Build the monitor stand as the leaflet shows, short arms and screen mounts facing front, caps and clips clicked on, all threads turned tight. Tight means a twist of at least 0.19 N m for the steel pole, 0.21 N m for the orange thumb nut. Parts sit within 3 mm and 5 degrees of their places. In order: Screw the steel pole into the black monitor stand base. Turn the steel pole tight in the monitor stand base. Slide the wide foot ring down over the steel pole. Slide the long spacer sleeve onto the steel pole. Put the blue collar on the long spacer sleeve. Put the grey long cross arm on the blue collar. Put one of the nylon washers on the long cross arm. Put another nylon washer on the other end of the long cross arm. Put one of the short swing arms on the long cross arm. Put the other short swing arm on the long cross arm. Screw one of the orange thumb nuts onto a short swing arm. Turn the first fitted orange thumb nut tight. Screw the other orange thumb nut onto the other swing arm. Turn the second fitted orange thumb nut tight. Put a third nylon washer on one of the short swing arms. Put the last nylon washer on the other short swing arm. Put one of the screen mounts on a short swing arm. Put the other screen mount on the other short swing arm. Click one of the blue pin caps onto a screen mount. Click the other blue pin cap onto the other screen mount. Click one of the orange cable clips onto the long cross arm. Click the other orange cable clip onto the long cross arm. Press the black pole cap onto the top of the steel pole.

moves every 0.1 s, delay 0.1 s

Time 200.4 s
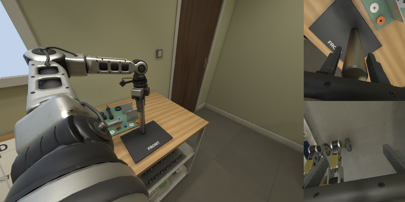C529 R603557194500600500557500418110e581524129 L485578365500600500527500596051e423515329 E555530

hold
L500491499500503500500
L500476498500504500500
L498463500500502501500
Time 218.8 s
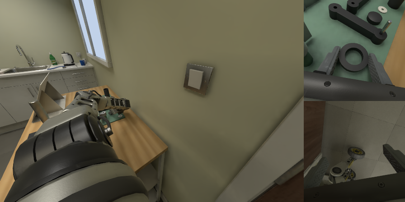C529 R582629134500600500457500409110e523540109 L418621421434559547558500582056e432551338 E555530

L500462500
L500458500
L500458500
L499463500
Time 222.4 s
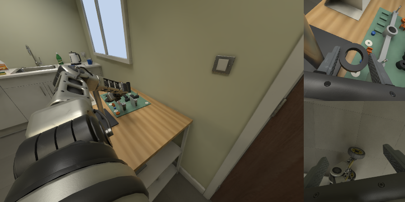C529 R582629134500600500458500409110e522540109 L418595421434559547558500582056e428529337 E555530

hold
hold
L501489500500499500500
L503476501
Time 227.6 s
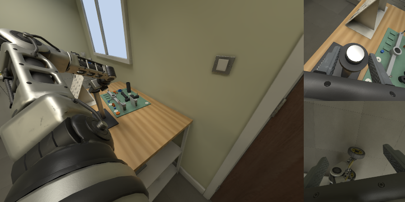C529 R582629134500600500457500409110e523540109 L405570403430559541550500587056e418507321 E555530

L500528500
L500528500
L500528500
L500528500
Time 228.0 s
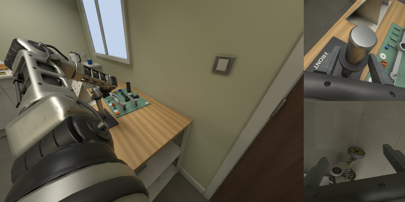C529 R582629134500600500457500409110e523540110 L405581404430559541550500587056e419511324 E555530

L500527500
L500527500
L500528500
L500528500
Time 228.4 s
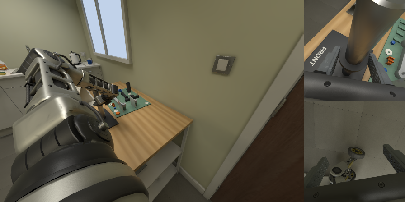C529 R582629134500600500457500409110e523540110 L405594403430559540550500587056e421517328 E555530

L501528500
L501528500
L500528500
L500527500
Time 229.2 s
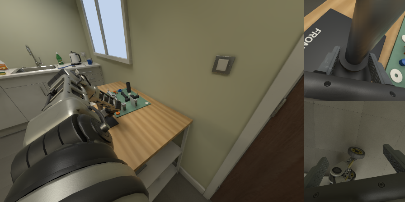C529 R582629134500600500457500409110e523540109 L405619403430559540550500587056e426534336 E555530

L501512500
L501509500
hold
L500501500
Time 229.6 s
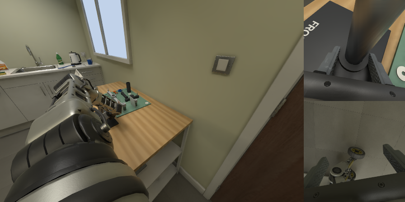C529 R582629134500600500457500409110e523540109 L406623403430559540550500587056e427537337 E555530

hold
hold
L500500500500500500518
hold
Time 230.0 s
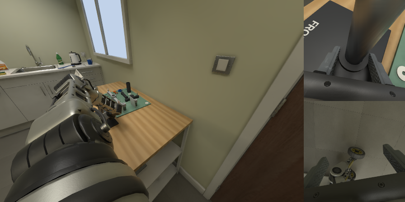C529 R582629134500600500457500409110e523540110 L406623403430559540550500587065e427537337 E555530

hold
hold
hold
hold
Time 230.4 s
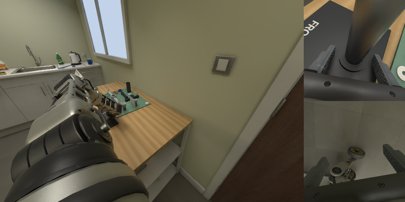C529 R582629134500600500457500409110e523540110 L406623403430559540550500587074e427537337 E555530

L500493500
L499480500
L500467500
L500457500
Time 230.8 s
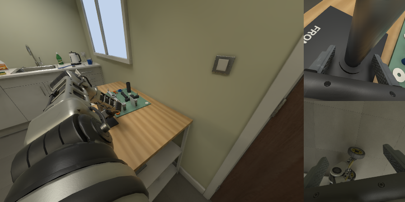C529 R582629134500600500457500409110e523540109 L406615403430559541550500587074e425531335 E555530

L500452500
L500450500e489471484
L499449500
L499449500
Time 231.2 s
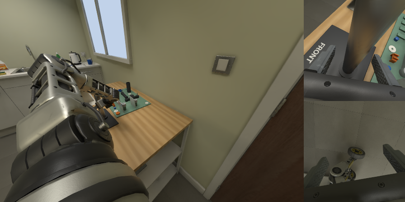C529 R582629134500600500457500409110e523540110 L405593403430559541550500587074e421517328 E555530

L500450500
L500450500
L499451500
L499452500
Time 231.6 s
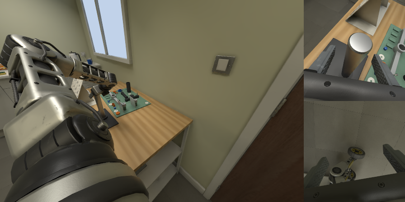C529 R582629134500600500457500409110e523540110 L405570403430559541550500586074e418507321 E555530

L500457500
L500467500
L500480501
L500491501
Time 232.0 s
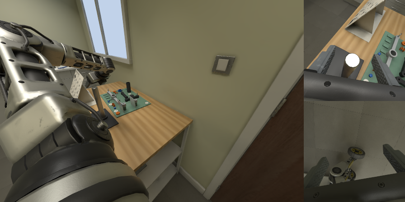C529 R582629134500600500457500409110e523540110 L405556403430559541550500586074e418502317 E555530

hold
hold
hold
hold
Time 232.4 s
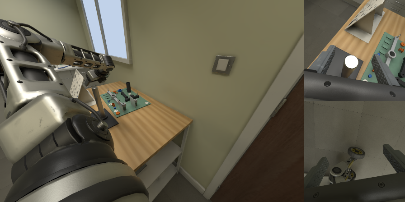C529 R582629134500600500457500409110e523540110 L405555403430559541550500587074e418502317 E555530

L500501500
L500501500
L500501500
hold
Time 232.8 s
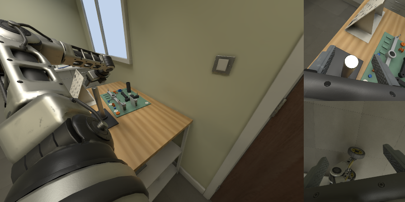C529 R582629134500600500457500409110e523540110 L405555403430559541550500587074e418502317 E555530

hold
hold
B498500497
B494500491
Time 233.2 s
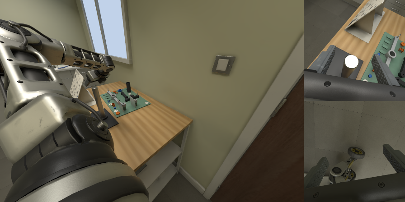C529 R582629134500600500457500409110e523540110 L405555403430559541550500587074e418502317 E555530

B489500484
B484500477
L501500500 B480501471
R499500499 B476501465
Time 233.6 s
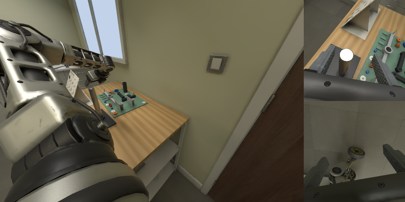C529 R582629134500600500458500409110e525540111 L405555403430559541550500587074e418502317 E555530

B472501459
L500500500 B468501453
B464502447
L500500501 B461502443
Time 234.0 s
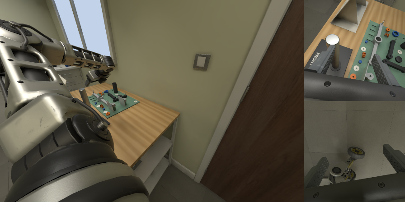C529 R582629133500600500458500409110e522540110 L406555404430559540550500587074e418502317 E555530

B458502438
B455503434
B452503430
L500501500 B450503427
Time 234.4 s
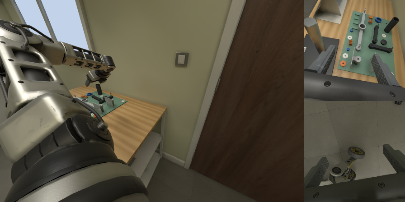C529 R582629133500600500458500409110e528540112 L406555404430559540550500587074e418502317 E555530

R499500499 B448504424
B446504422
B445504420
B444504418
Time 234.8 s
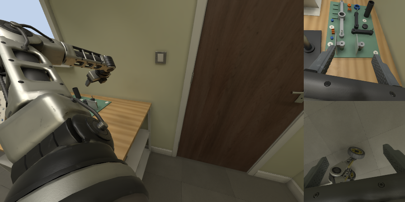C529 R582629133500600500457500409110e528540112 L406556404430559540550500587074e418502317 E555530

B444505417
B444505417
L500500501 B444504418
B444504419
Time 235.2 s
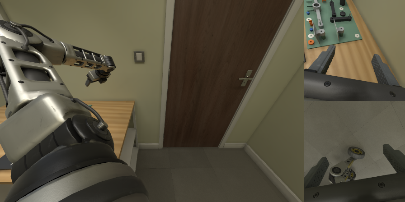C529 R581629133500600500457500409110e522540110 L406555404430559540550500587074e418502318 E555530

L500500500 B445504420
B446504421
B448504423
B450504427
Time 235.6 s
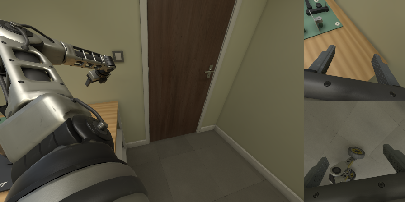C529 R581629133500600500457500409110e522540110 L406555404430559540550500587074e418502318 E555530

B453503430
B455503434
L500500500 B458502438
B461502443
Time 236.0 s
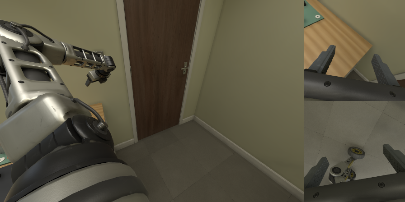C529 R582629133500600500458500409110e522540110 L406555404430559540550500587074e419502318 E555530

R501500501 L499500500 B464502448
B468501453
B472501458
B476501464
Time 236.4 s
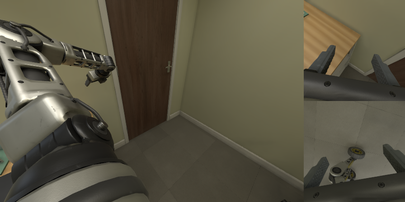C529 R582629133500600500457500409110e522540110 L406555404430559541550500587074e418502318 E555530

L500501500 B480501471
L499501500 B484500478
B489500484
R501500501 L499500500 B494500490
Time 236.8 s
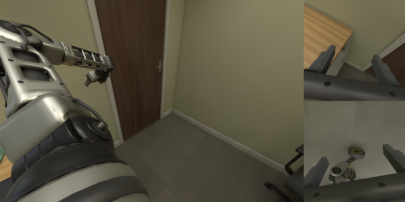C529 R582629133500600500457500409110e523540110 L406555404430559541550500587074e418502318 E555530

B497500496
L500500500 B496500500
B491500502
B484500503
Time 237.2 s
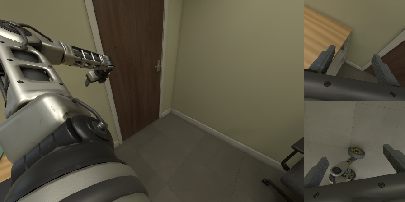C529 R582629134500600500458500409110e523540109 L405555403430559540550500587074e418502317 E555530

B477500503
B470500503
B465499504
B460499506
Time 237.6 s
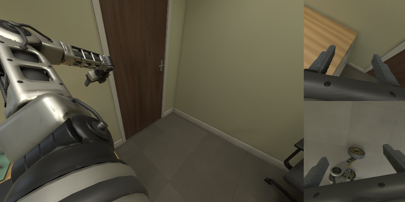C529 R582629134500600500458500409110e523540109 L405555403430559540550500587074e418502317 E555530

B455500507
B450500507
B445500507
B441500508
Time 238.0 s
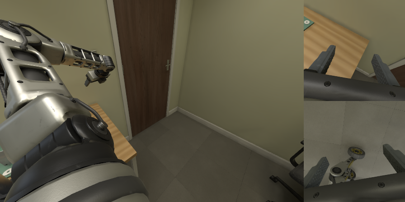C529 R582629133500600500458500409110e523540109 L405555403430559541550500587074e418502317 E555530

B438499508
B436499509
B433499509
B431500509
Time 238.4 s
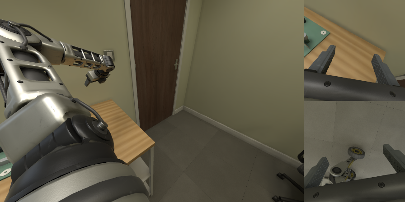C529 R582629134500600500458500409110e523540109 L405555403430559541550500587074e418502317 E555530

B429500509
B429499510
B429499510
B429499510
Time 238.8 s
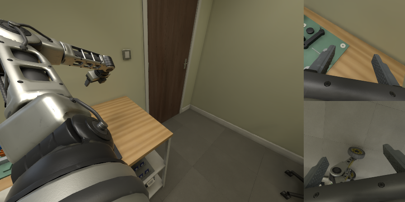C529 R582629134500600500457500409110e526540112 L405555403430559541550500587074e422502320 E555530

B430500510
B431500509
B433499509
B436499509
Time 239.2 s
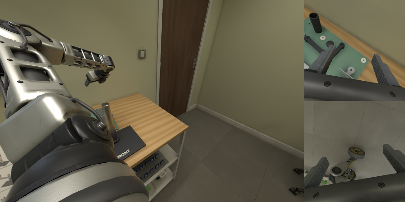C529 R582629134500600500457500409110e523540109 L405556403430559541550500587074e418502317 E555530

B440500508
B444500507
B447499507
B452499507
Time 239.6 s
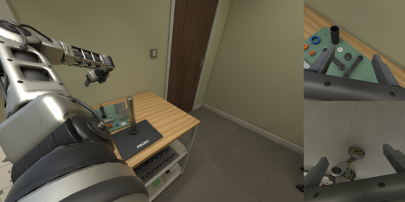C529 R582629134500600500457500409110e523540109 L405556403430559541550500587074e418502317 E555530

B457500506
B462500505
B468500504
B474500504
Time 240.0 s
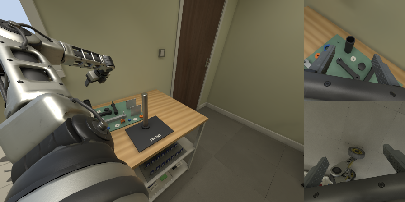C529 R582629134500600500457500409110e524540110 L405556403430559541550500587074e420502318 E555530

B480500503
B486500502
B492500501
hold
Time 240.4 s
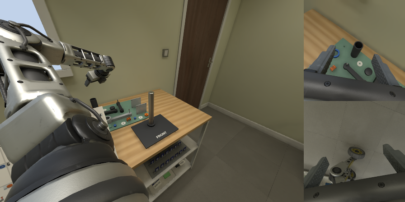C529 R582629134500600500457500410110e523540110 L405555403430559541550500587074e418502317 E555530

hold
hold
hold
hold
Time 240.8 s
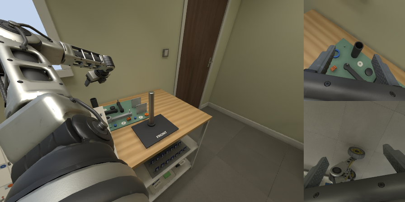C529 R582629134500600500457500409110e523540110 L405555403430559541550500587074e418502317 E555530

L493511508500504500486
L485522516499509499500
L478531523499512498500
L475536527499514498500
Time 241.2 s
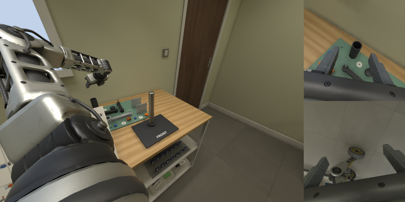C529 R582629134500600500457500409110e523540110 L399564410436561547559500580060e417505318 E555530

L474540528499516499500
L474540528499516499500
L474539528498516498500
L475538527498515498500
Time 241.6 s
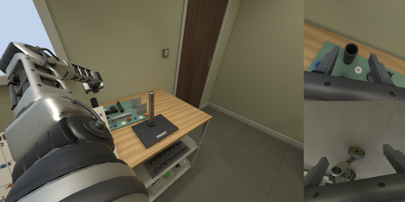C529 R582629134500600500457500409110e523540110 L388582422450564559577500564060e417516324 E555530

L479531522499512499500
L485521516500509500500
L492510509
L498503503500502500500
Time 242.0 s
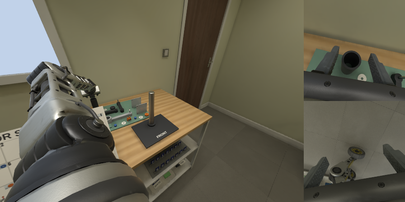C529 R582629134500600500457500409110e523540109 L381591429459564565585500553060e419525329 E555530

hold
hold
hold
hold
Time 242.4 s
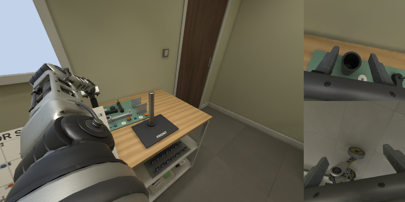C529 R582629134500600500457500409110e523540109 L381592429460564565585500553060e419527330 E555530

L500509500
L500519499
L500521500501499500500
L499517500
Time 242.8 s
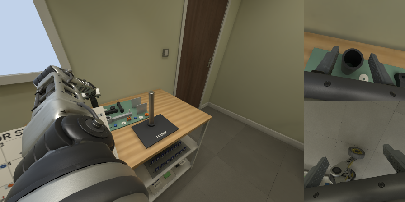C529 R582629134500600500457500409110e523540109 L381598429460564565585500553060e421530332 E555530

L500514500
L500511500
L500506500
L500502500
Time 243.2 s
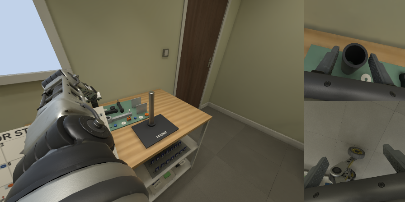C529 R582629134500600500457500409110e523540109 L381603429459564565585499553060e423532333 E555530

hold
hold
L500500500500500500460
L500500500500500500460
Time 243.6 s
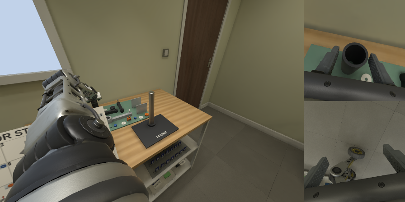C529 R582629134500600500457500409110e523540109 L381603429459564565585500553057e423533333 E555530

L500500500500500500460
L500500500500500500490
L500500500500500500490
L500500500500500500490
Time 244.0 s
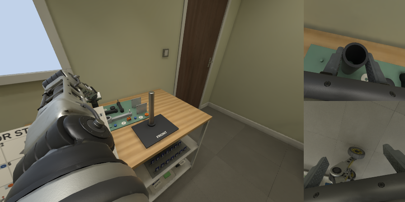C529 R582629134500600500457500409110e523540110 L381603429459564565585499553044e423533333 E555530

L501493499
L503479498499501500500
L512469494499502500500
L527466488500504500500
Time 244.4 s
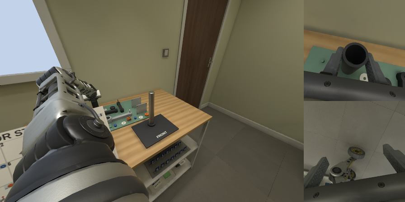C529 R582629134500600500457500409110e523540109 L384595428460565565585500552044e420526330 E555530

L539467485501506500500
L544470483500506500500e488469475
L545473481500506500500e489475476
L545473481500507500500e492478478
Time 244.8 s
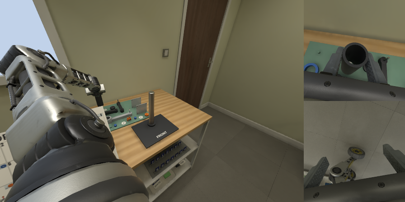C529 R582629134500600500457500409110e523540109 L402582420466564569590501544044e414512320 E555530

L546473481500507499500
L546474481500507499500
L545475481500507500500
L545474481499506500500
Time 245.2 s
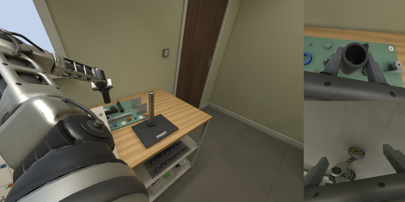C529 R582629134500600500457500409110e523540109 L422569412473563572594500535044e413503311 E555530

L546474481499506500500
L546474481500507499500e501489490
L546474481500507499500e501492492
L545474481499507499500
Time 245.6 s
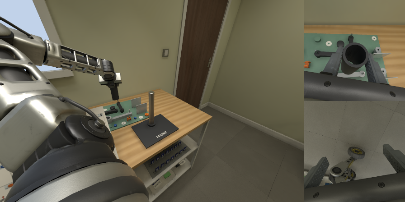C529 R582629134500600500457500409110e523540109 L442557403480564575597500525044e414498307 E555530

L545474481499507500500
L545474481500506500500
L545474481500506500500e505495502
L545473482500507499500e501506508
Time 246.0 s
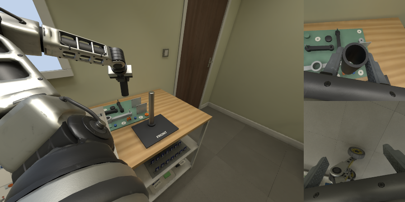C529 R582629134500600500457500409110e523540109 L462546395487564576599501516044e416494306 E555530

L546474482500507499500e503506512
L546476481500507500500
L548480480500507500500
L550487479500507500500
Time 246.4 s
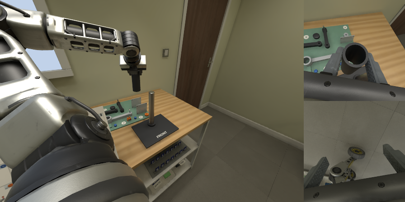C529 R582629134500600500457500409110e523540110 L482535386496564577600501505044e420493312 E555530

L551494478500507500500
L552498478500508499500
L551499478500508499500
L551499479500508499500
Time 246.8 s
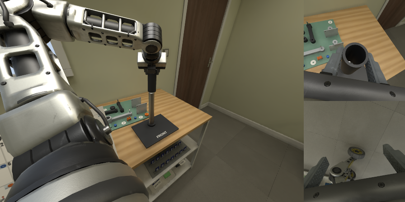C529 R582629134500600500457500409110e523540109 L505533376504564577600501494044e433488318 E555530

L546499481500507499500e531490512
L536499485500506500500e524497512
L522499491e515501509
L509499496
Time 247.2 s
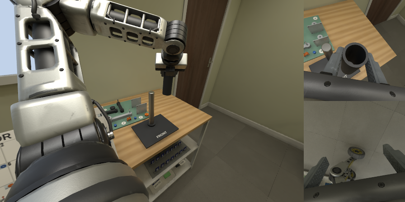C529 R582629134500600500457500409110e523540109 L520533369510564576599501486044e443485322 E555530

L502500500500501499500
hold
L500500500
L495499504
